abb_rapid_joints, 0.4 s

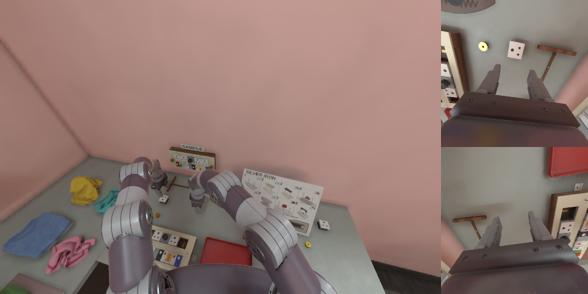R joints -39 55 24 60 0 41 -42, 451 124 133, 0 0 -100, -99 15 0, 58. L joints 20 58 23 53 0 45 -123, 551 366 131, 1 0 -100, 98 -22 1, 58. Torso joints 827. Base. Camera 34 2 914, 77 2 -64, 2 -100 0
T_ROB_R: MoveAbsJ [-39.0,54.6,23.9,60.3,-0.2,40.8,-42.2], vmax, fine, tool0;
T_ROB_R: g_MoveTo 57.6;
T_ROB_L: MoveAbsJ [20.0,58.3,23.3,52.8,0.2,44.7,-122.7], vmax, fine, tool0;
T_ROB_L: g_MoveTo 57.6;
Set_torso [827.3];
Set_base [0.0,0.0,0.0];

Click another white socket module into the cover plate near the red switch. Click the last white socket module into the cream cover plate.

T_ROB_R: MoveAbsJ [-39.1,54.5,24.0,60.4,-0.4,40.7,-41.9], vmax, fine, tool0;
T_ROB_L: MoveAbsJ [20.1,58.1,23.5,53.0,0.3,44.5,-122.8], vmax, fine, tool0;
Set_base [15.4,-9.3,-1.0];
